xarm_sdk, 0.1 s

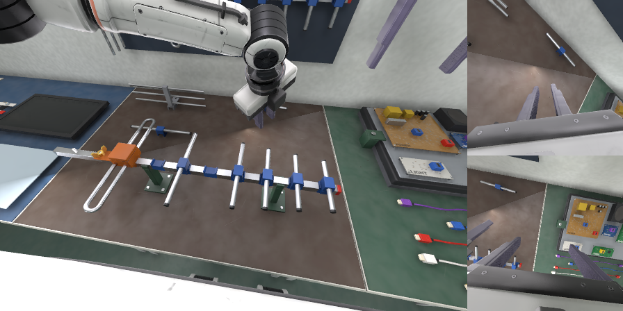R 550 -285 273, 0 0 -100, 0 -100 0, 128. L 543 -23 106, 43 -11 -90, 63 -67 39, 32. Base. Head 8 52. Camera 145 10 434, 61 9 -78, 14 -99 0
right.set_servo_cartesian([549.8, -285.0, 272.5, -180.0, 0.0, 0.0])
right.set_gripper_position(850)
left.set_servo_cartesian([543.1, -22.8, 106.0, 156.7, -12.6, 48.5])
left.set_gripper_position(211)
base.move(0.0, 0.0, 0.0)
head.move(7.9, 51.7)

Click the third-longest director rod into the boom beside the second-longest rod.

right.set_servo_cartesian([549.4, -284.4, 272.9, -180.0, 0.0, 0.0])
left.set_servo_cartesian([576.8, -20.9, 96.5, 153.8, -8.5, 56.8])
base.move(0.1, 0.0, 0.0)
